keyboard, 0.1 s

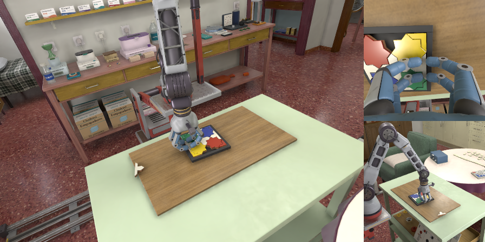R -43 530 599, 1 100 0, -93 0 -36, 7, tips 18 -12 130, 18 11 131, -18 11 131, -18 -11 131. Base. Camera 557, -7 57 82, 99 12 0

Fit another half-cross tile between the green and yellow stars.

> z5
